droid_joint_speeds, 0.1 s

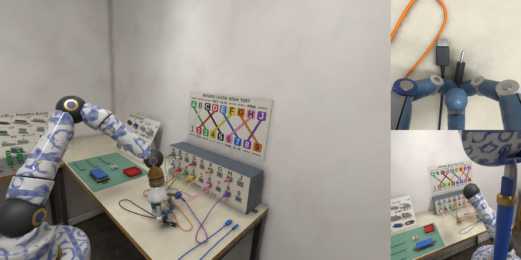R joints -39 33 -62 118 27 43 155, 454 -126 16, 3 -21 -98, -98 19 -7, 9, tips 0 -7 134, 6 7 134, 18 -10 97. Torso joints 426. Base. Camera 30 -677 561, 70 67 -24, 70 -71 6

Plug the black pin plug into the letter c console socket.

[-0.36, -0.36, -0.16, 0.06, -0.37, -0.10, -0.32, 1.00, 0.000, 0.000, 0.000, 0.000, 0.000, 0.000, 0.000, 0.000, 0.000, 0.000, 0.000, 0.000, 0.00]
